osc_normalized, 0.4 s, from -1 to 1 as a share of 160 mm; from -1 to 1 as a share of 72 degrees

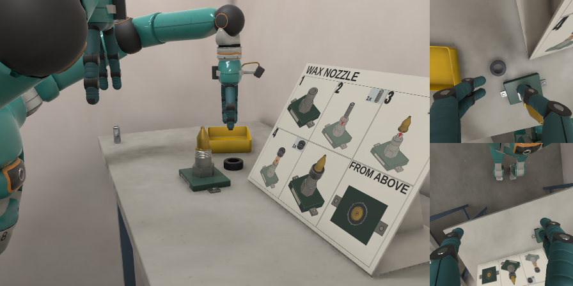R 361 -89 259, 0 0 -100, 0 100 0, 126, tips 0 -75 146, 12 74 147, -12 74 147. L 600 228 128, 0 0 -100, -9 -100 0, 53, tips 0 36 145, 12 -34 146, -12 -35 146. Base. Camera 491 -750 342, 7 96 -27, 100 -8 -2

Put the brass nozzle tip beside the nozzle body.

[0.000, 0.000, 0.000, 0.000, 0.000, 0.000, -1.00, 0.000, 0.000, 0.000, 0.000, 0.000, 0.000, 0.000, 0.000, 0.000, -0.227, -0.237, 0.193, 0.000, 0.000, 0.000, 0.15, 0.000, 0.000, 0.000, 0.000, 0.000, 0.000, 0.000, 0.000, 0.000, 0.000, 0.000, 0.000]
